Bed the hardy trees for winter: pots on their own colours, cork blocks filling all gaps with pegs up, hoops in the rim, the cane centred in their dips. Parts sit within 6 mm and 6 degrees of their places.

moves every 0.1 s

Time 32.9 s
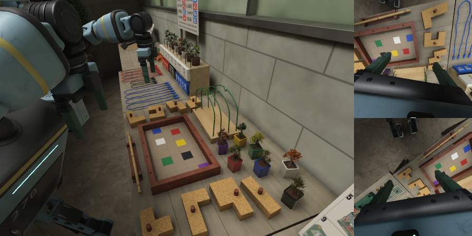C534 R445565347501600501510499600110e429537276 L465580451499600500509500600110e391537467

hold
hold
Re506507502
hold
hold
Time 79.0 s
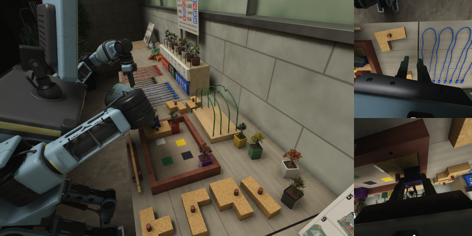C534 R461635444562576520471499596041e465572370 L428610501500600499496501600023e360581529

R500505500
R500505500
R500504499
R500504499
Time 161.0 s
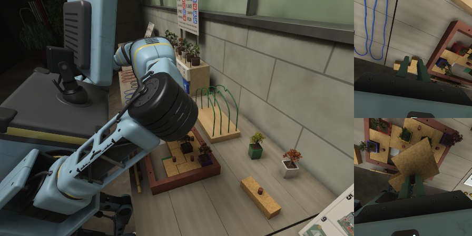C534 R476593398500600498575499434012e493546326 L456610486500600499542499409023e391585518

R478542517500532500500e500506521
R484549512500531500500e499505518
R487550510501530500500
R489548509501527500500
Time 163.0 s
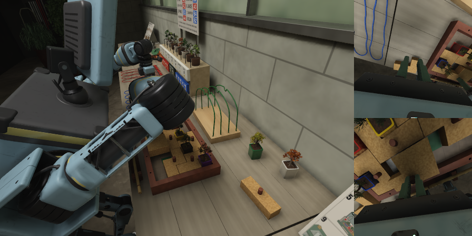C534 R462634409500600501504501400012e492553343 L456610486500600499542499409023e391585518

R500506500
R500506500
R500505500
R500505500
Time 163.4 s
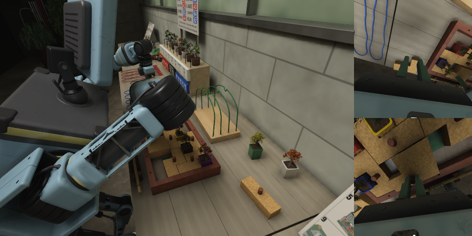C534 R462636409500600501504501400012e493554344 L456610486500600499542499409023e391585518

R500505500
R500505500
R500505500
R500506500
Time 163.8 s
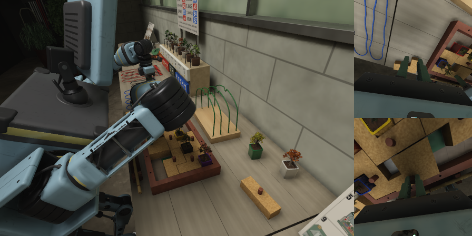C534 R462639409500600501504501400012e493555345 L456610486500600499542499409023e391585518

R500505500
R500504500
hold
R500500500500500500510
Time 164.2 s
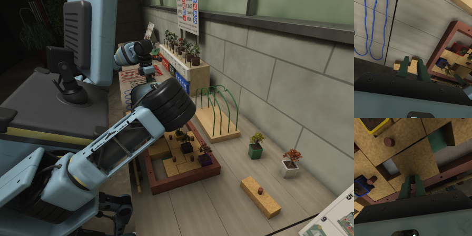C534 R462640409500600501504501400012e493556345 L456610486500600499542499409023e391585518

hold
hold
hold
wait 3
R500494500
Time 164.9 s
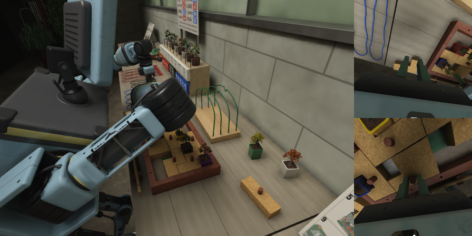C534 R462640409500600501504501400022e493556345 L456610486500600499542499409023e391585518

R501486499500499500500
R507478496500493500500
R516473491500486500511
R526472484500477500500
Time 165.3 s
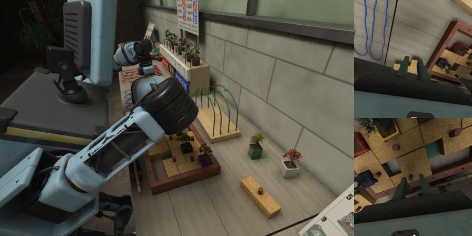C534 R465631407501600501515501401032e494553339 L456610486500600499542499409023e391585518

R534474479500470501500
R537476477500466501500
R537477477500466500500
R538478476500466500500
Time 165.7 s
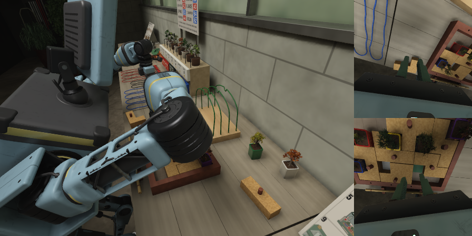C534 R482619396500600502564502423033e499556322 L456610486500600499542499409023e391585518

R538481476499466500500e506508468
R540486476500465500500e504508470
R540490475500465500500
R541495474500465500500
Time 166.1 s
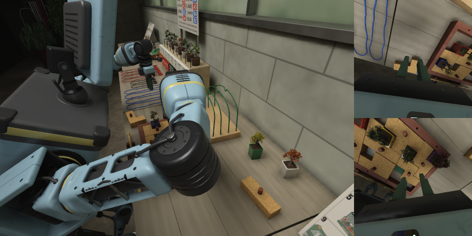C534 R499613384499600501594501465033e501561309 L456610486500600499542499409023e391585518

R542498474500466500500
R543500474500466500500
R543500473500465500500
R543500473500465500500
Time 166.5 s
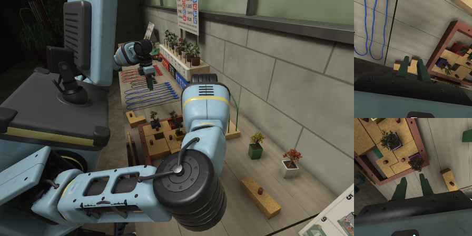C534 R518613372498600501599502515033e503568299 L456610486500600499542499409023e391585518

R542500473500466500500e499508485
R542500474500466500500e499506489
R543500474500465499500e500507492
R542503474500465499500e501509494
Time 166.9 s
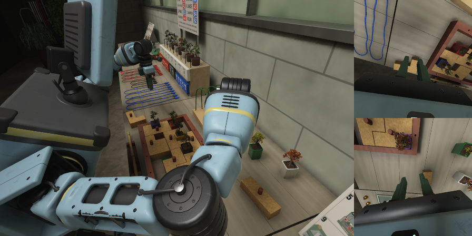C534 R536613360499600500578501562033e502572294 L456610486500600499542499409023e391585518

R540508475500466500500e501509496
R538514477500466500500
R535520478500465500500
R531524481500467499500
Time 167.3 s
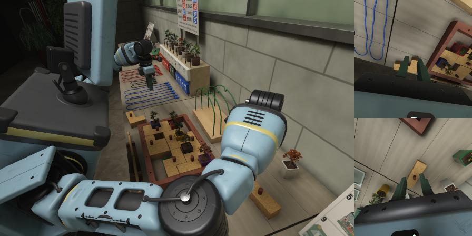C534 R552620350498600499538501592033e503576293 L456610486500600499542499409023e391586518

R526526484500471499500
R518521489500479500500
R511514494500487500500
R505507497500494499500
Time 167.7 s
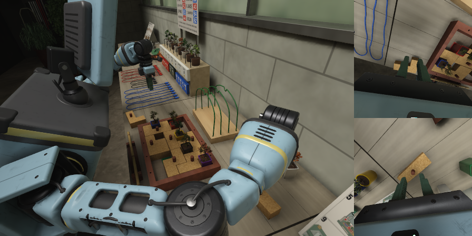C534 R559628345499600499511501599033e504581293 L456610486500600499542499409023e391586518

R501502499500498499500
hold
hold
R500505500
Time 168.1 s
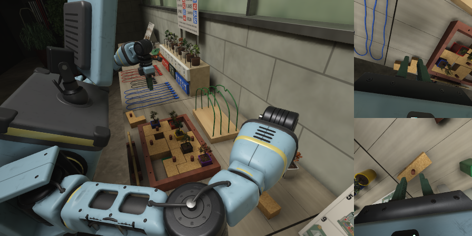C534 R559628345500600499511501599033e504582293 L456610486500600499542499409023e391586518

R501511499
R502519498
R502523499501500500500
R501523500
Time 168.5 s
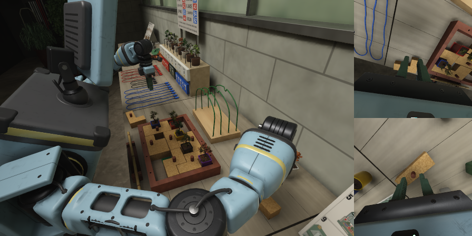C534 R560637345500600500511500599033e504585292 L456610486500600499542499409023e391586518

R500519499
R500515500
R500512500
R500507500
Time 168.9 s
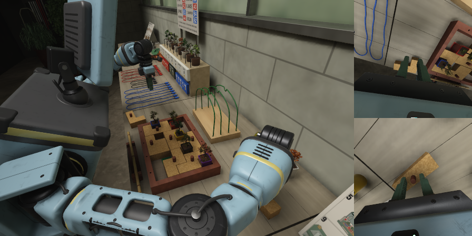C534 R560643345500600500511500599033e504588292 L456610486500600499542499409023e391586518

R500502500
hold
R500500500500500500466
hold
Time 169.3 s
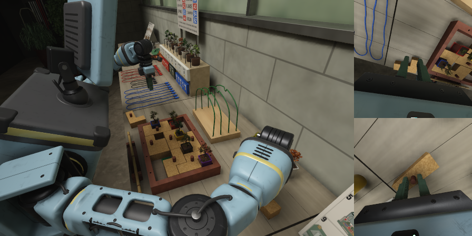C534 R560643345500600500511500599017e504589291 L456610486500600499542499409023e391586518

R500500500
hold
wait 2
R500494500
R499486500499500500500
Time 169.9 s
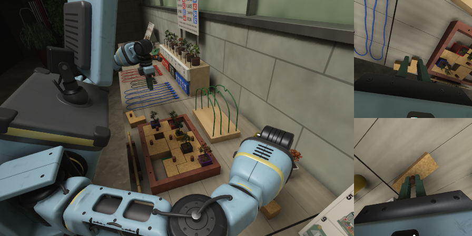C534 R560642344500600500511500599012e504588291 L456610486500600499542499409023e391586518

R494478502e500486501
R487472505
R480465507500501501500
R474460508
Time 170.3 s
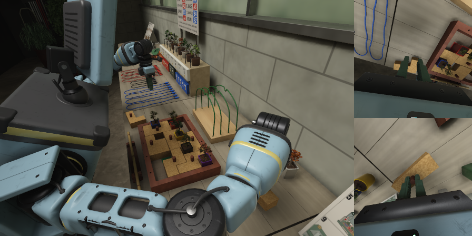C534 R555630347499600499511501599012e504582290 L456610486500600499542499409023e391585518

R472457509500501500500
R471457510500501500500
R469457511500502500500
R467459512e495478501
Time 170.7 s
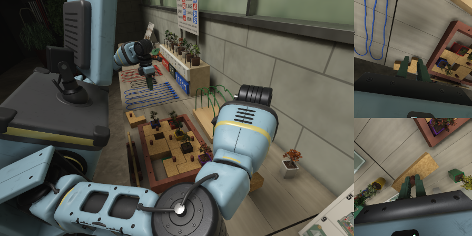C534 R542612351500600499513501599012e502574288 L456610486500600499542499409023e391585518

R463466513500501501500
R459473514500501501500
R455483516500502501500
R452492517
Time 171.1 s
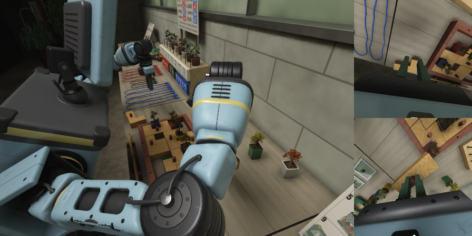C534 R524600357500600499515501599012e500567289 L456610486500600499542499409023e391585518

R450498517500502500500
R450502517500502500500e499491507
R451509517500502501500e500493508
R453517516500502501500e502497511
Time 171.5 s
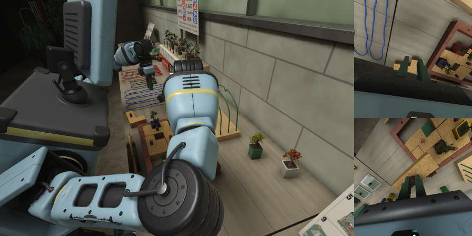C534 R506600364500600499518501598012e499564291 L456610486500600499542499409023e391585518

R457526515e504502512
R460532514500501501500e505503513
R463537513
R466538512501501501500
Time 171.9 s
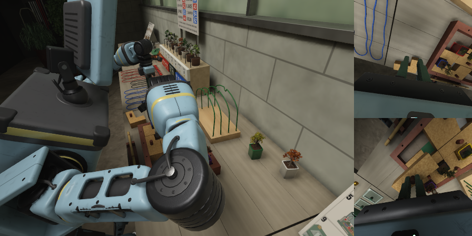C534 R486614372500600498520502598012e502565298 L456610486500600499542499409023e391585518

R468536511501502501500
R472532509
R479523507
R487514504500500500500
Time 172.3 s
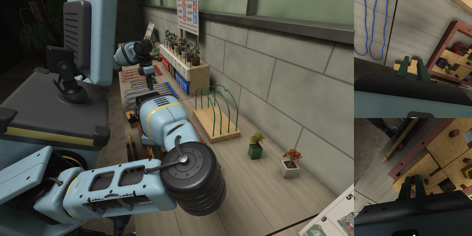C534 R474628376499600499522501598012e504570306 L456610486500600499542499409023e391585518

R494506502
hold
hold
hold
R500502500
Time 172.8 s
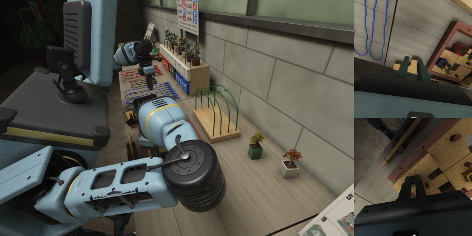C534 R472629377499600499522501598012e505571307 L456610486500600499542499409023e391585518

R500504501
R500506501
R500506501e500499501
R500506500
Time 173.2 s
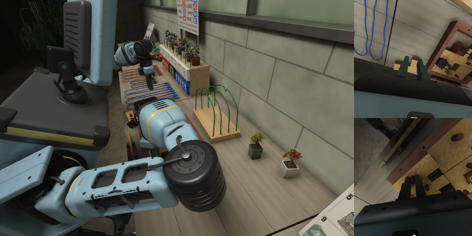C534 R472632377499600499522501598012e505571308 L456610486500600499542499409023e391585518

R500505500501500500500
R500505500
R500505500
R500506500
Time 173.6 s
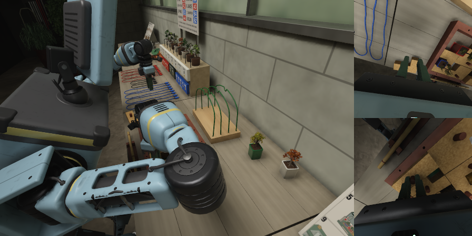C534 R472634377499600500522501598012e505572308 L456610486500600499542499409023e391585518

R500506500
R500505500
R500505500
R500506500
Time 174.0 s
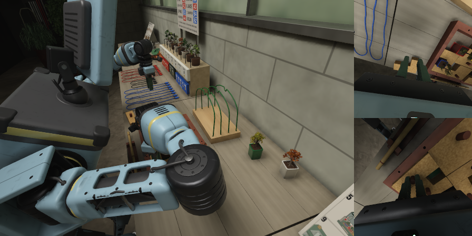C534 R473637377499600500522501598012e506574308 L456610486500600499542499409023e391585518

R500506500
R500505500
R499505500
R499505500
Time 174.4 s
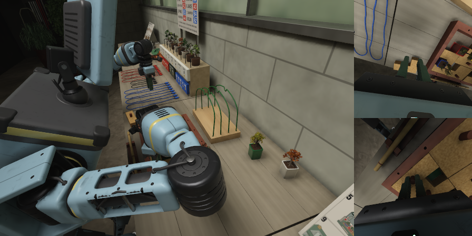C534 R472639377499600500522501598012e506575308 L456610486500600499542499409023e391585518

R500505500
hold
R500501500
R500500500500500500510
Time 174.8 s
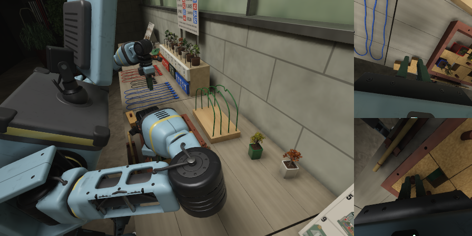C534 R472640377499600500522500598012e506576308 L456610486500600499542499409023e391585518

hold
hold
hold
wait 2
R500494500
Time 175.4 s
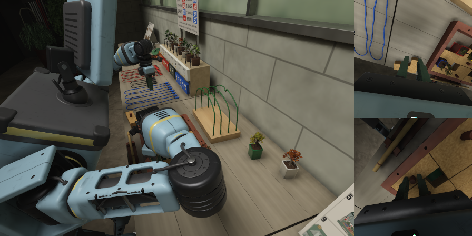C534 R472640377499600500522500598022e506576308 L456610486500600499542499409023e391585518

R501486500
R507476501500499499500
R516469503499499497540
R527466506499498495540
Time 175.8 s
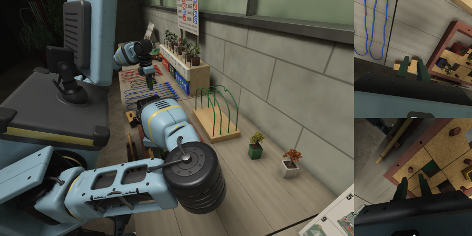C534 R477629378502600499521500598036e505571307 L456610486500600499542499409023e391585518

R536465508499496493535e494480498
R541466508499495492500e494482499
R543467509499496492500e495485501
R547472509499496492500e496489503
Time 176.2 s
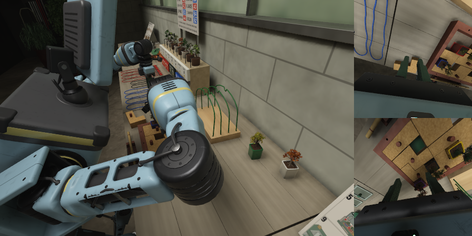C534 R495614381513599498514500599064e503564307 L456610486500600499542499409023e391585518

R550478510499495490500e497491505
R553487511499494490500e499496506
R554493511500494489500
R555500511500495489500
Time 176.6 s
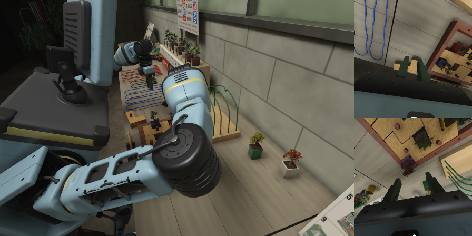C534 R515608384526597498507500600064e502562309 L456610486500600499542499409023e391585518

R555505512500495489500
R554511512500494489500
R551518512501494490500
R548525511501495490500
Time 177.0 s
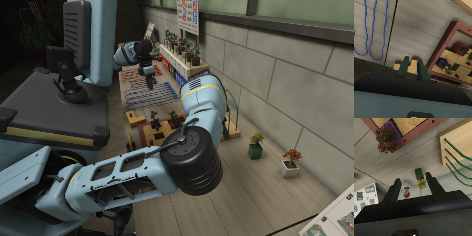C534 R541614389541591501498500600064e504567313 L456610486500600499542499409023e391585518

R545529510501496491500
R541530510501495492500e504516509
R536528509501496492500
R526521506501497494500
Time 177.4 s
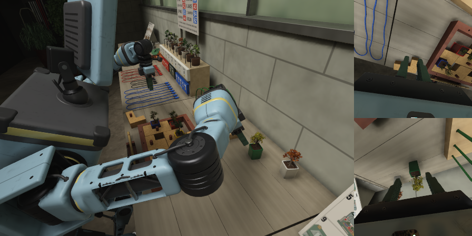C534 R558625392551586503493500600064e506574317 L456610486500600499542499409023e391585518

R515513504501498496500
R507506503501499498500
hold
hold
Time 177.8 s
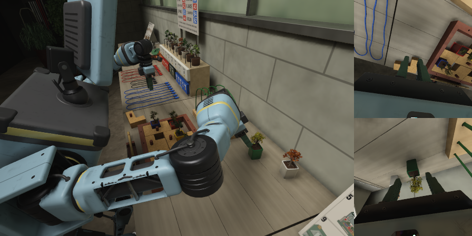C534 R561627393553585505491500600064e506576318 L456610486500600499542499409023e391585518

hold
R503505500
R506509500500499500500
R510514500
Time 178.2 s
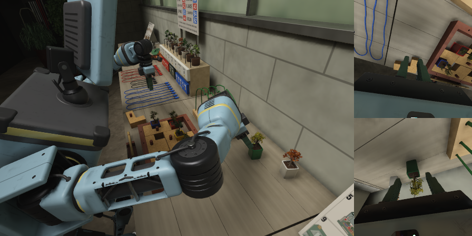C534 R563630393553585505491500600064e507578319 L456610486500600499542499409023e391585518

R512516500501499500500
R511517500
R510516501
R509515501
